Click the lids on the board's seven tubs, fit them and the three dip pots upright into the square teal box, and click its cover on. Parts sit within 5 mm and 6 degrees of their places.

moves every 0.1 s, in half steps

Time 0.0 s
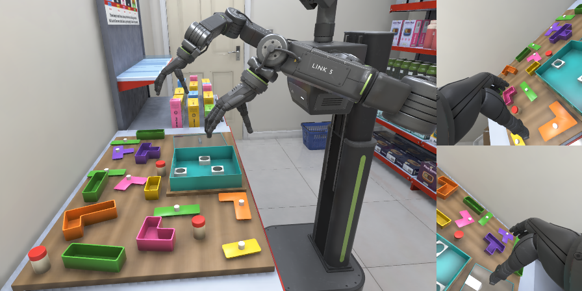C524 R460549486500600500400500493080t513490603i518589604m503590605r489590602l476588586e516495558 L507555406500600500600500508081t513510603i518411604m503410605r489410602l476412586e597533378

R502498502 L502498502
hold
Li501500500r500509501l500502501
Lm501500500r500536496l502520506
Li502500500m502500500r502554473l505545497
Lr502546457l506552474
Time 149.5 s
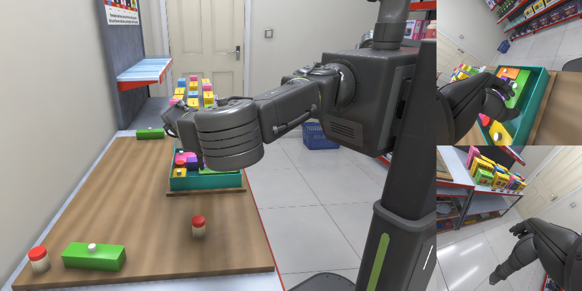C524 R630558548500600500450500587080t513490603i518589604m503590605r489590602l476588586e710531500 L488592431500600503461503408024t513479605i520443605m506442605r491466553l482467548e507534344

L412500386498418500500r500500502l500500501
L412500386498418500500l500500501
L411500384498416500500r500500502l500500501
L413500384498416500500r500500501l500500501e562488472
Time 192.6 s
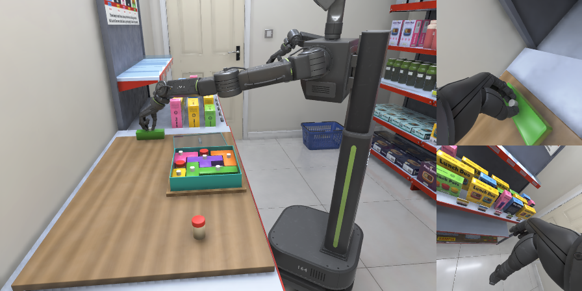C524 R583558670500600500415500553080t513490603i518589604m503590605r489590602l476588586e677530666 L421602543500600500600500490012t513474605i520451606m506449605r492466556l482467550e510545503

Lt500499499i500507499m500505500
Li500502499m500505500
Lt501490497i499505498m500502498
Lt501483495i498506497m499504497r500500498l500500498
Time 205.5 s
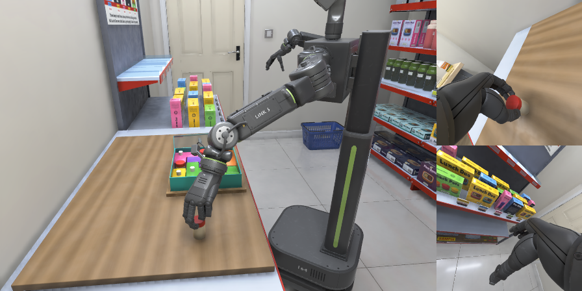C524 R583558670500600500415500553080t513490603i518589604m503590605r489590602l476588586e677530666 L488601381500600500551500586026t513481604i520442606m505442606r491466553l482467548e563532435

L500472500t501491498i499505498m500506498r500500498l501500498
L502444500t501490498r500500498
L503420504t500488498i499506499m500507498r500500498l500500498e527486493
L505410515500504500500i499506499r500500498l500500498e537486491
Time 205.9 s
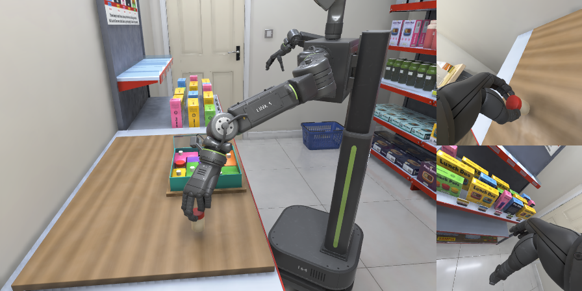C524 R583558670500600500415500553080t513490603i518589604m503590605r489590602l476588586e677530666 L487594381500600500551500586026t513481604i520443605m505443605r492466551l483467546e565530434

L508414533500512500500t501486497i499507499m500508498r500500498e545482490
L511436561500524500500t501484496m500508497r500500498l500499498
L517458588500536500500i499507498r500499498
L519478612500546500500
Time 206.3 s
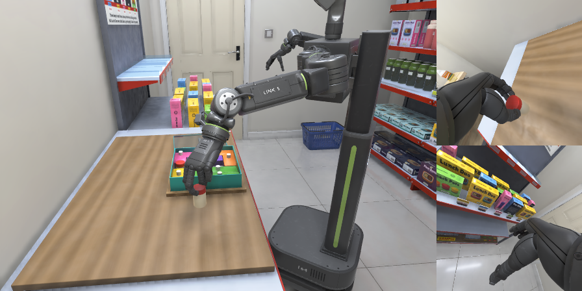C524 R583558670500600500415500553080t513490603i518589604m503590605r489590602l476588586e677530666 L489583390500600499560501580025t513481605i520443605m505443605r492466549l482466544e574527432

L522490626502550500500l500499499
L523498634502554500500
L521500636502554500500r500499499e559496499
L522500638502556500500e551498501
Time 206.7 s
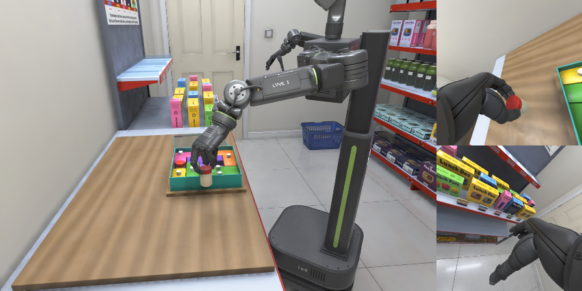C524 R583558670500600500415500553080t513490603i518589604m503590605r489590602l476588586e677530666 L492582411500600498581501559025t513481605i520443605m505443605r492465548l482466543e585525432

L522500638504556499500e539502501
L522500638504556499500e533496502
L522500638504554499500e525496501
L521502636502554500500e514498501
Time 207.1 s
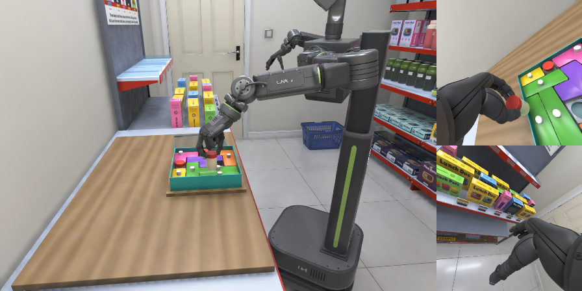C524 R583558670500600500415500553080t513490603i518589604m503590605r489590602l476588586e677531666 L495581434499600499595501530025t513481605i520443605m505443605r492465547l482466543e591524432

L520506630502552500500e506498501
L519522610502544500500e498504498
L514536587502534500500e491508498
L510540555504522499500e489508498
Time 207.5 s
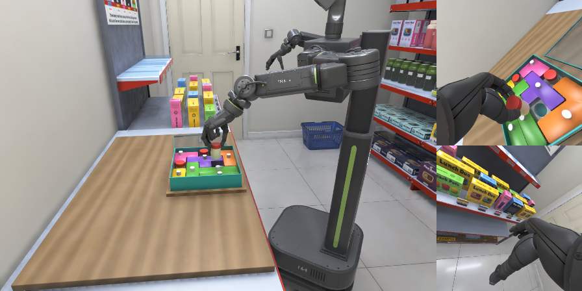C524 R583558670500600500415500553080t513490603i518589604m503590605r489590602l476588586e677530666 L498584453499600499600501505025t513481605i520443605m505443605r492465547l482466543e591525432

L506536529e488510500
L505522513502506500500
hold
hold
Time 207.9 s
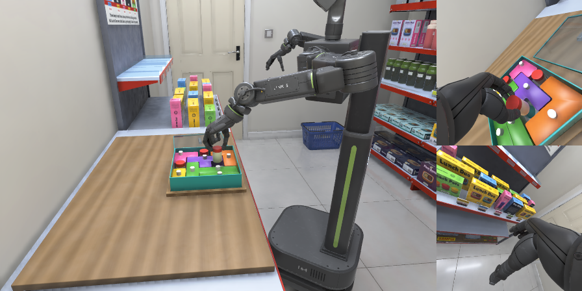C524 R583558670500600500415500553080t513490603i518589604m503590605r489590602l476588586e677531666 L498589457499600500600501499025t513481605i520443605m505443605r492465547l482466543e590526432

hold
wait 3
L500500498498500498500
L498502498493500497500
L498504498493500497500
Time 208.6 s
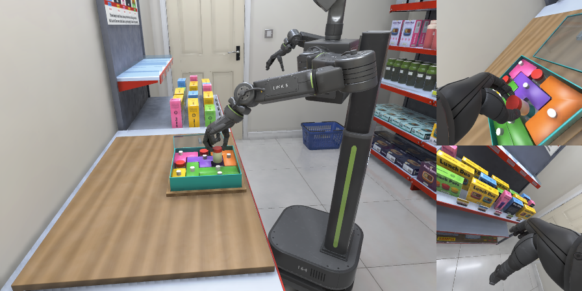C524 R583558670500600500415500553080t513490603i518589604m503590605r489590602l476588586e677531666 L498589457500600499600500499025t513481605i520443605m505443605r492465547l482466543e589526432

L500508498
L500512500498500498500
L502514500
L500514500
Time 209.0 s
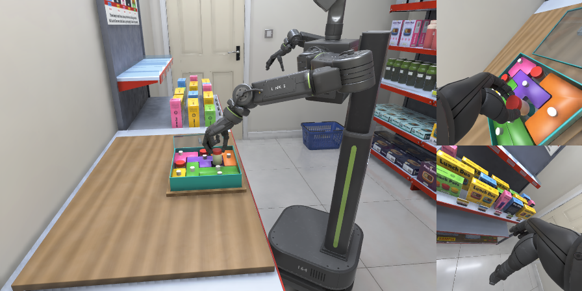C524 R583558670500600500415500553080t513490603i518589604m503590605r489590602l476588586e677531666 L498591457501600497600498499025t513481605i520443605m505443605r492465547l482466543e588526432

L500512500
L500512500
L502514500
L502514500
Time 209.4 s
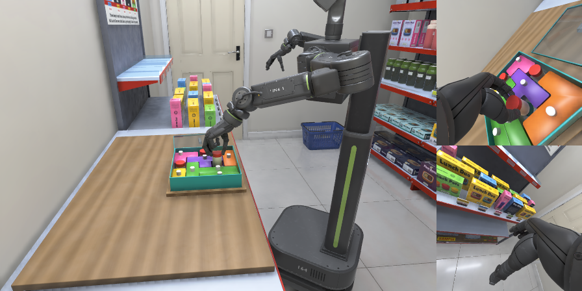C524 R583558670500600500415500553080t513490603i518589604m503590605r489590602l476588586e677531666 L498594457502600497600498499025t513481605i520443605m505443605r492465547l482466543e587526432

L502514500
L502512500
L502512500
L500512500
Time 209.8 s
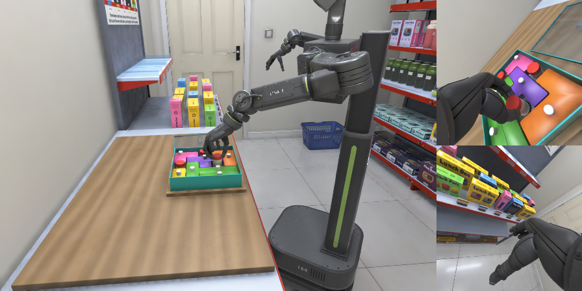C524 R583558670500600500415500553080t513490603i518589604m503590605r489590602l476588586e677531666 L498596457501600497600498499025t513481605i520443605m505443605r492465547l482466543e587527432

L500514500
L502514500
L502514500
L502514500
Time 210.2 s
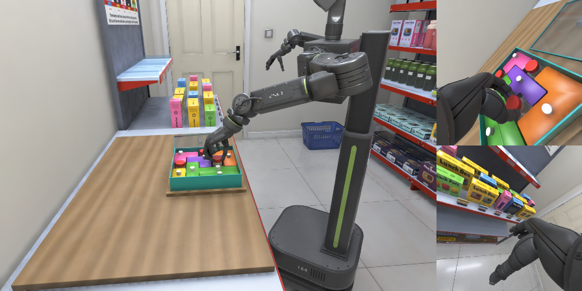C524 R583558670500600500415500553080t513490603i518589604m503590605r489590602l476588586e677531666 L498598457502600497600498499025t513481605i520443605m505443605r492465547l482466543e586527432

L500514500
L500510500
L500506500
L502502500
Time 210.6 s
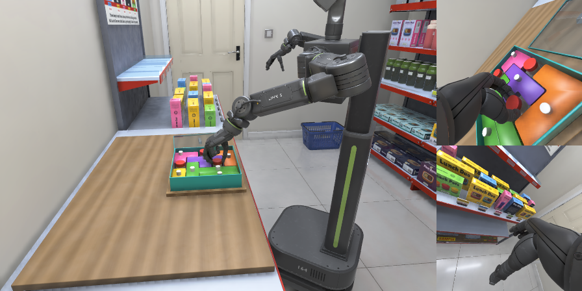C524 R583558670500600500415500553080t513490603i518589604m503590605r489590602l476588586e677531666 L498600457502600497600498499025t513481605i520443605m505443605r492465547l482466543e585528432

hold
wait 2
Lt501488497i499505498m500506498
Lt500496499i500502499m500502499
Lt500501500i500499500m500499500
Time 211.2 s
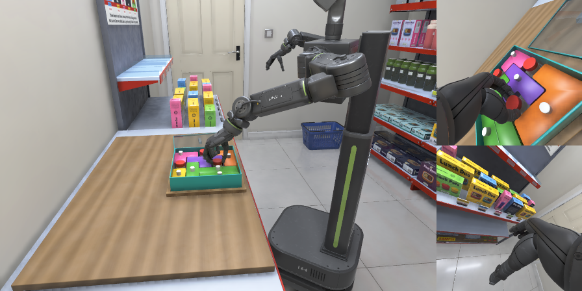C524 R583558670500600500415500553080t513490603i518589604m503590605r489590602l476588586e677531666 L498601457502600497600498499026t513481605i520443605m505443605r492465547l482466543e585528432

Lt500501500i500499500m500499500
Lt500502500i500498500m500498500
Lt500502500i500497500m500498500
Lt500504500i500495500m500494500r500500501l500500501
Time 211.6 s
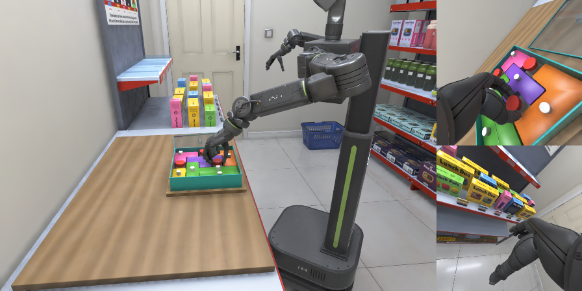C524 R583558670500600500415500553080t513490603i518589604m503590605r489590602l476588586e677531666 L498601457502600497600498499030t513483605i520441605m505441605r492465547l482466543e585528432

Lt500503500m500495500r500500503l501502502
Lt500501500r500501503l500501504
Lr500501506l500501503
L502496500
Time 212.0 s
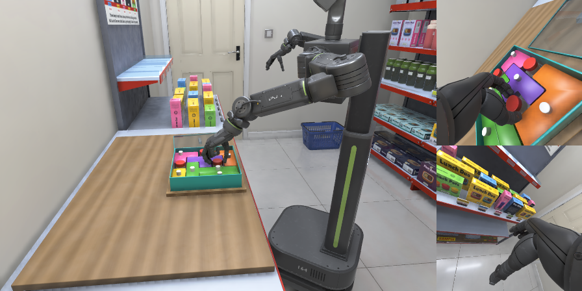C524 R583558670500600500415500553080t513490603i518589604m503590605r489590602l476588586e677531666 L498601457502600497600498499037t513486605i520437605m505436605r492466551l482467546e585528432

L502486500l500500501
L500474502r500500502l500500501e508498500
Re502494500 L498466509l500500501
L495464519500498500500l500500501e498502500
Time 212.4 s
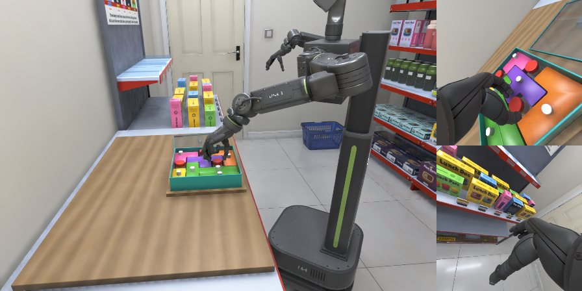C524 R583558670500600500415500553080t513490603i518589604m503590605r489590602l476588586e677531666 L498597457501600497600498499037t513485605i520437605m505436605r492466555l482467548e586527432

L488464543500496500500l501500501
L482468568502494502500l501500501
L473476597502492502500l500500501
L468488614502490502500t500497500i500502501m500503500l500500502
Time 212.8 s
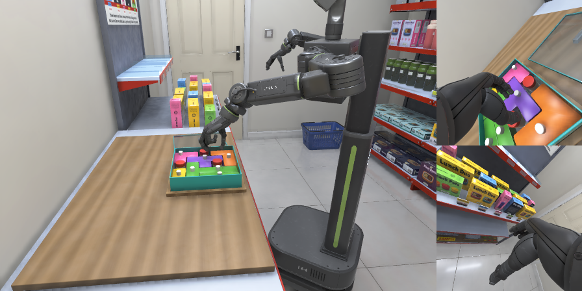C524 R584558670500600500415500553080t513490603i518589604m503590605r489590602l476588586e677531666 L495592467501600497600499502037t513485605i520437605m505436605r492466555l482467549e581529432

L464496625502490502500t500495500i500504501m500505500
L463498629502490502500t500495500i500505500m500505500
L465498631502490502500t500498500i500502500m500501500
L465498631502490502500t500493499i500504499m500503499r500500499l500500499
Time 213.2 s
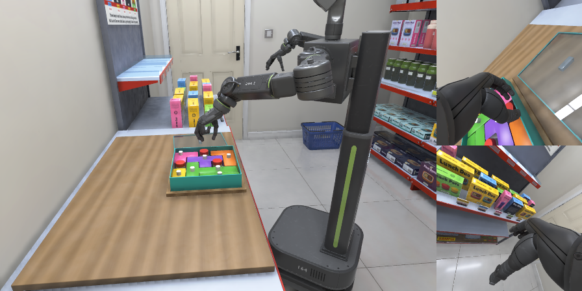C524 R583558670500600500415500553080t513490603i518589604m503590605r489590602l476588586e677531666 L490592486501600498600499507028t513481605i520441606m505440605r492466555l482467550e561531435

L465498631502490502500t500499500i500501500m500501500r500501500l501500500
L465500629500490502500t500494499i500504499m500504499r500500499l500500499
L468512620500490502500t500501500i500500501m500501500r500500501l500500501
L474526609502492502500i500500501e393504583
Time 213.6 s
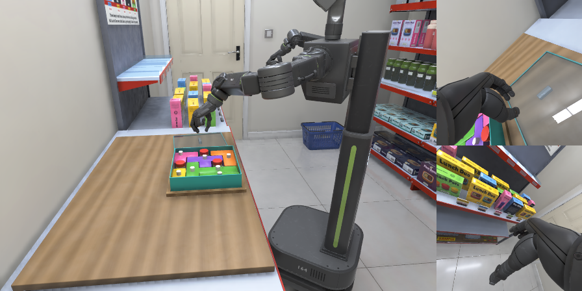C524 R583558670500600500415500553080t513490603i518589604m503590605r489590602l476588586e677531666 L482592510501600499599499514021t513477604i520443605m505443605r492466555l482467550e539533447

L481544583502494502500i500499500
L486556556
L493554530500498502500
L498540513
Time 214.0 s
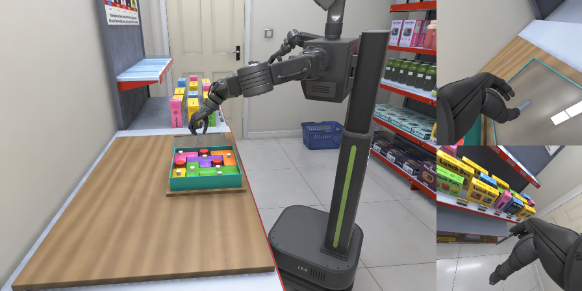C524 R583558670500600500415500553080t513490603i518589604m503590605r489590602l476588586e677530666 L479601522500600500599500517024t513479604i520443605m505443605r492466556l482467551e528535457

L501522504
L502510500
hold
hold
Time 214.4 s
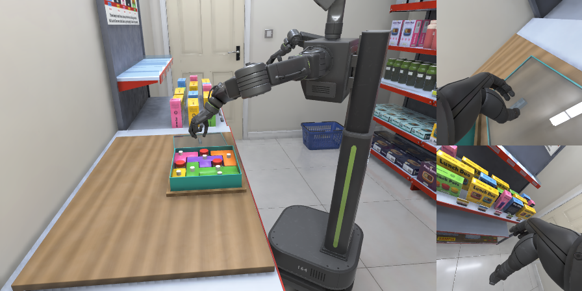C524 R583558670500600500415500553080t513490603i518589604m503590605r489590602l476588586e677530666 L479604522500600500598500517024t513479604i520443605m505443605r492466556l482467551e527535458

hold
L502510498
L501520496
L502528498
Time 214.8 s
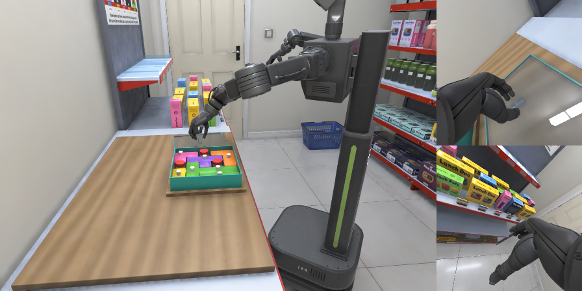C524 R583558670500600500415500553080t513490603i518589604m503590605r489590602l476588586e677530666 L479606522500600500598500517024t513479604i520443605m505443605r492466556l482467551e527536458

L502528498502500500500
L502520500
hold
hold
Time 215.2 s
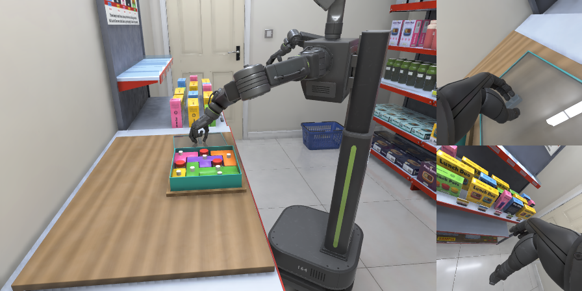C524 R583558670500600500415500553080t513490603i518589604m503590605r489590602l476588586e677530666 L479609522500600500599500517024t513479604i520443605m505443605r492466556l482467551e526537459

L502500498t500498500i500502500m500502500
Lt500496500i500504500m500504500
Li500504500m500504500
Lt500496500i500504500m500504500
Lt500496500i500504500m500504500
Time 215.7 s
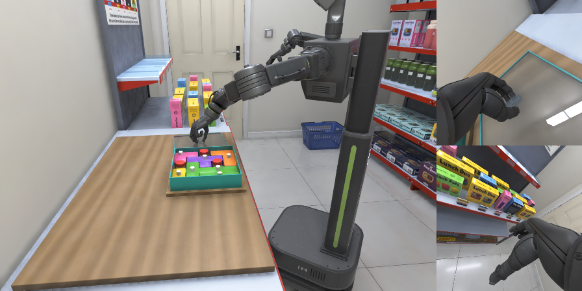C524 R583558670500600500415500553080t513490603i518589604m503590605r489590602l476588586e677530666 L479609522500600500599500517016t513475604i520447605m505447605r492466556l482467551e526537459

Li500504500m500504500
Lt500496500i500504500m500504500
Lt500496500i500501500m500499500
Lt500496500i500499500m500499500
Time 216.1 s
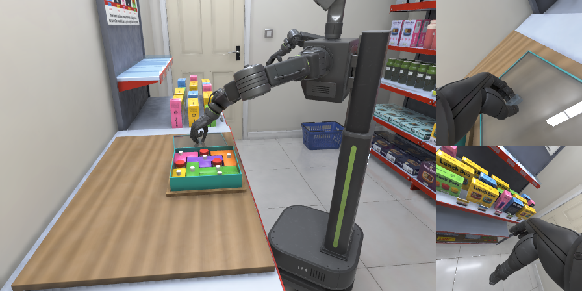C524 R583558670500600500415500553080t513490603i518589604m503590605r489590602l476588586e677530666 L479609522500600500598500517010t513472605i520450606m506449605r492466556l482467551e526537459

Lt500498499i500502499m500502499l500500499
Lt500492497i499506498m500506498r500500498l500500498
Lt501487495i498510497m499509497l501500498
L502496500t501485495r500500497l501500498
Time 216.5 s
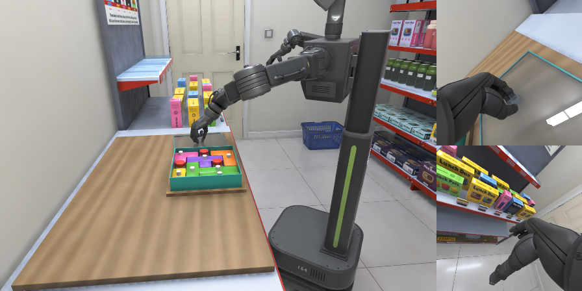C524 R583558670500600500415500553080t513490603i518589604m503590605r489590602l476588586e677530666 L479609522500600500598500517008t513471604i520451605m505450605r492466554l482467549e526537459

L502488500l501500498
L502472500r500500498
L502446500r500500498l500500498
L502422498r500500498l500500498
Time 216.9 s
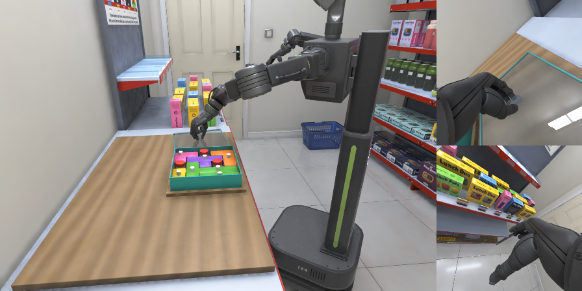C524 R583558670500600500415500553080t513490603i518589604m503590605r489590602l476588586e677530666 L479604522500600501598500517007t513471604i519451605m505451605r492466552l482467547e527536458

L502406489
L504406477500502500500r500500498l500500498
L507424452
L513446426500504500500
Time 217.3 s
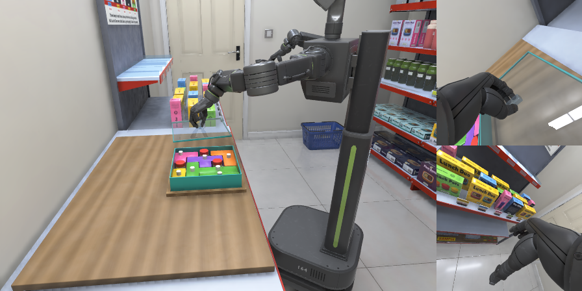C524 R583558670500600500415500553080t513490603i518589604m503590605r489590602l476588586e677530666 L480589517500600501599500517007t513471604i519451605m505451605r492466550l482467545e532533453

L514470400500504500500r500499498l500499499
L517486383500506500500
Re500500500 L519494372500506500500e611504432
L520498368500506500500e619506439
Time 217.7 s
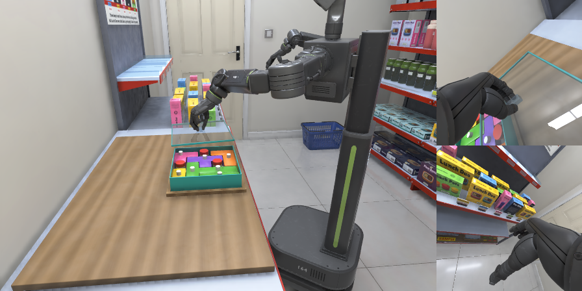C524 R583558670500600500415500553080t513490603i518589604m503590605r489590602l476588586e677530666 L482587498500600501599500513007t513471604i519451605m505451605r492465548l482466544e548532441

L520498368r499499499l500499499e617506450
L520500368498504500500e611502461
L518500368498506500500e604502470
L518500368
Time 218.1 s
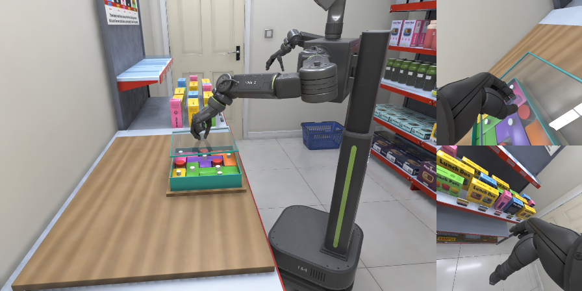C524 R583558670500600500415500553080t513490603i518589604m503590605r489590602l476588586e677530666 L485587476500600500600500510007t513471604i519451605m505451605r491465547l482465543e567533434

L518508379500504500500
L517518393500504500500
L512526421
L508526448
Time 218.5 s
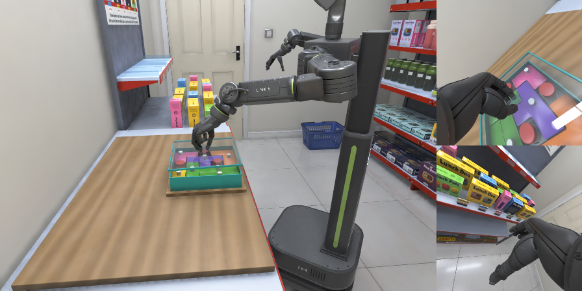C524 R583558670500600500415500553080t513490603i518589604m503590605r489590602l476588586e677530666 L488591459500600501600500508007t513471604i519451605m505451605r491465547l482465543e579532432

L505518473
hold
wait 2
L502498500
hold
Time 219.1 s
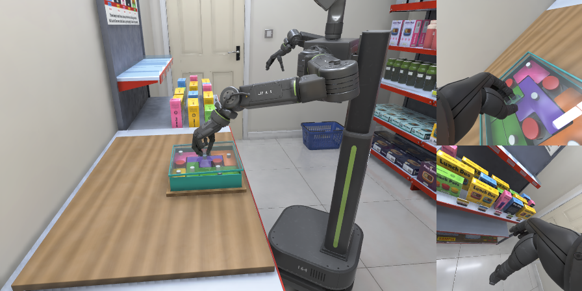C524 R583558670500600500415500553080t513490603i518589604m503590605r489590602l476588586e677530666 L488592456500600500600500508007t513471604i519451605m505451605r491465547l482465543e580532432

hold
L502500500500502502500
L502504500501504504500
L504506499501504506500
L504508499
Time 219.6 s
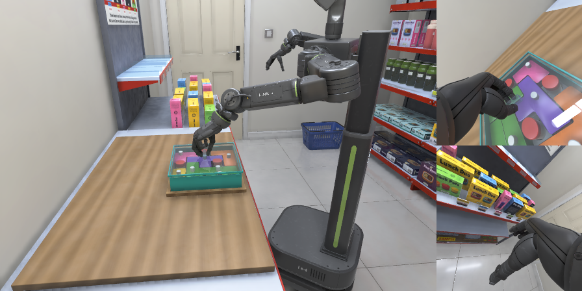C524 R583558670500600500415500553080t513490603i518589604m503590605r489590602l476588586e677530666 L488593456499600501600501506007t513471604i519451605m505451605r491465547l482465543e580532432

L502508500
L502510500
L500510500
L502510500
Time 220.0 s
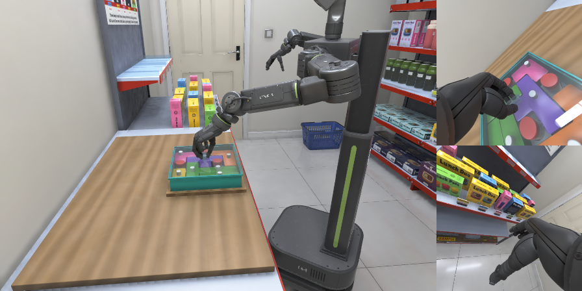C524 R583558670500600500415500553080t513490603i518589604m503590605r489590602l476588586e677530666 L488595456497600501600502506007t513471604i519451605m505451605r491465547l482465543e580532432

L502508500
hold
L502498500
hold
hold
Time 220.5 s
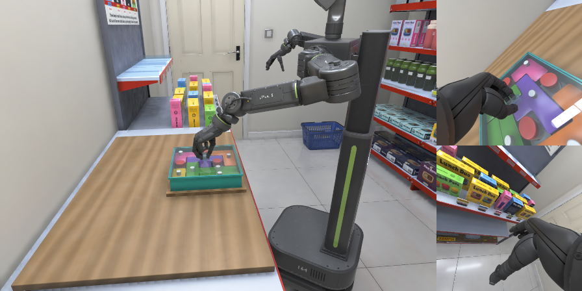C524 R583558670500600500415500553080t513490603i518589604m503590605r489590602l476588586e677530666 L488596456497600501600502506007t513470604i519451605m505451605r491465547l482465543e580532432

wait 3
L502502500
L502506500
L502510500
L500516500
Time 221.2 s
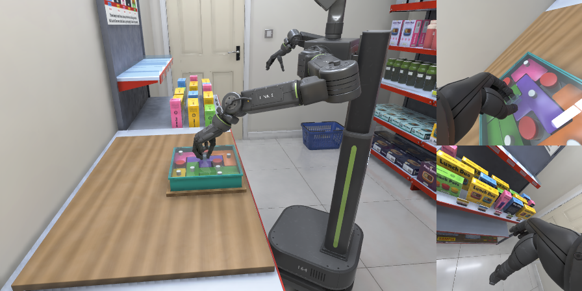C524 R584558670500600500415500553080t513490603i518589604m503590605r489590602l476588586e677530666 L488596456497600501600503506007t512470604i519450605m505451605r491465547l482465543e580532432

L500520500t500486495m500508496r500499500
L500524500
Lt502486495
L500524498
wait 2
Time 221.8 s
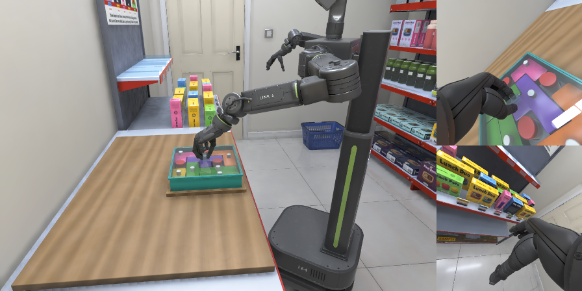C524 R584558671500600500415500553080t513490603i518589604m503590605r489590602l476588586e677530666 L488596457497600501600503506007t512470604i519450605m505450605r491464547l482465543e580532432

L500512498t502490497i499507498m500506498
L500502498t500497499i500502499m500502499
L500500498t500501500i500499500m500499500
Lt500501500
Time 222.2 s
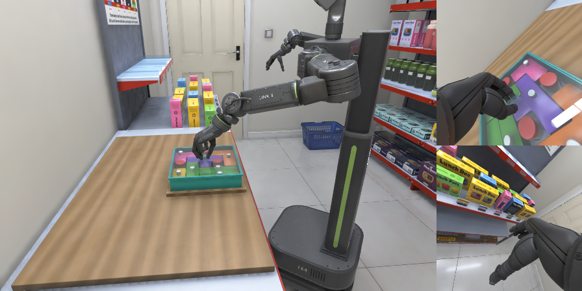C524 R583558670500600500415500553080t513490603i518589604m503590605r489590602l476588586e677530666 L488596456498600501600502506009t513471604i519449605m505449605r491464547l482465543e580532432

Lt500502500i500498500m500498500
L502498500t500502500i500497500m500497500
L500488500t500506500i500495500m500495500r500501501l500501501
L500472500t500505500i500497500m500497500
L500444500t500509500i500493500m500493500r500503503l501502503
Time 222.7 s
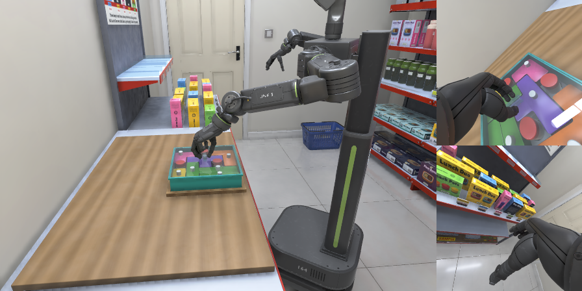C524 R583558670500600500415500553080t513490603i518589604m503590605r489590602l476588586e677530666 L488594456497600501600503506018t512475604i519445605m505445605r492465548l482466543e580531432

L502418500t500512501i500489500m500489500r500501505l501501504e516488501
L504396501t500512501i500488500m500488500e518490501
L511390506r500500503l500500502e518490501
L527402515r500501502l500500501e528492499
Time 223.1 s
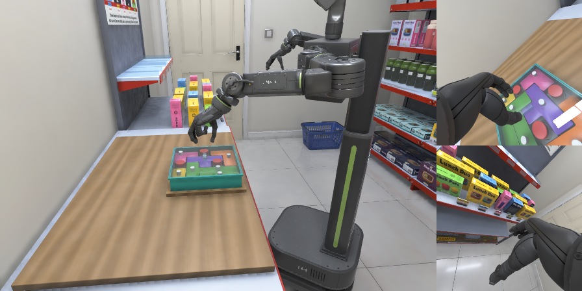C524 R583558670500600500415500553080t513490603i518589604m503590605r489590602l476588586e677530666 L488579457497600501600503506042t512488605i519433605m505433605r492466553l482467547e583529432

L543424524r500500502l500500501
L546452528r500500502l500500501
L541476525l500500501
L525490516r500500501l500500501
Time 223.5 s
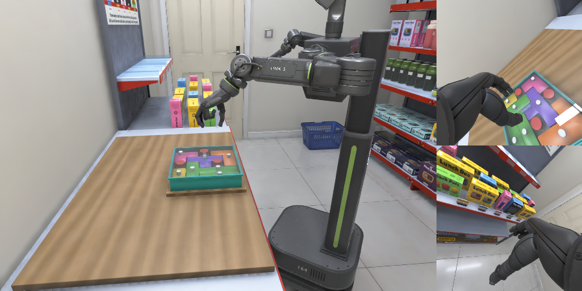C524 R583558670500600500415500553080t513490603i518589604m503590605r489590602l476588586e677529666 L495569461497600501600503506045t512489605i519432605m505432605r492466555l482467548e589528432

Ll500500501
hold
hold
L502500500l501500501
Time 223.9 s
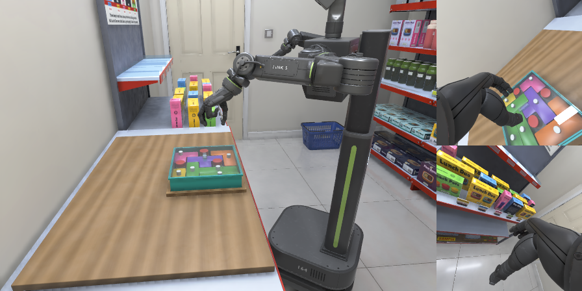C524 R583558670500600500415500553080t513490603i518589604m503590605r489590602l476588586e677529666 L496568462497600501600503506045t512489605i519432605m505432605r492466555l482467549e590528432

hold
hold
hold
hold
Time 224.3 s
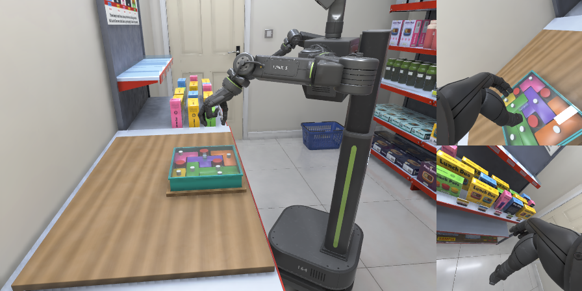C524 R583558670500600500415500553080t513490603i518589604m503590605r489590602l476588586e677529666 L497569462497600501600503506045t512489605i519432605m505432605r492466555l482467550e590528432

hold
hold
hold
hold
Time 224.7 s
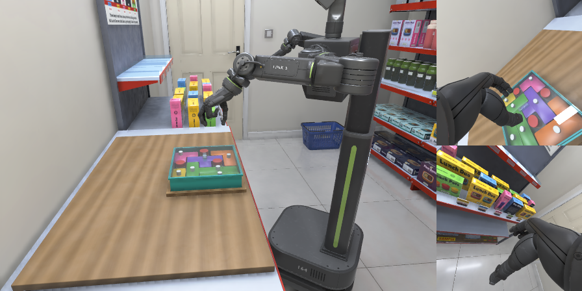C524 R583558670500600500415500553080t513490603i518589604m503590605r489590602l476588586e677529666 L497569462497600501600503506045t512489605i519432605m505432605r492466555l482467550e590528432

done
